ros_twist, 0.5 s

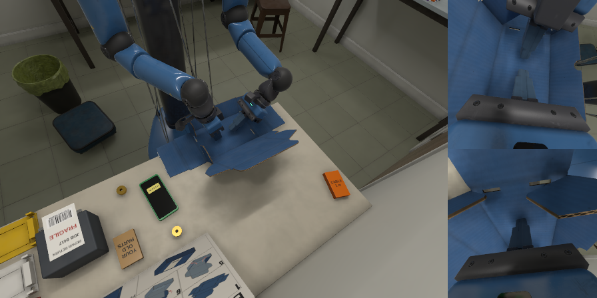R 422 -32 818, 13 27 -95, -99 0 -13, 0. L 424 35 829, -1 -70 -72, -100 2 -1, 0. Base. Camera 773 -260 1453, -40 30 -87, 51 86 6

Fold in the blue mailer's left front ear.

right_twist: {linear: {x: 0.000, y: 0.000, z: -0.001}, angular: {x: 0.00, y: 0.00, z: 0.00}}
right_gripper: {position: 0.000}
left_twist: {linear: {x: 0.036, y: 0.233, z: 0.036}, angular: {x: 0.07, y: -0.57, z: -0.63}}
left_gripper: {position: 0.001}
cmd_vel: {linear: {x: 0.000, y: 0.000}, angular: {z: 0.000}}
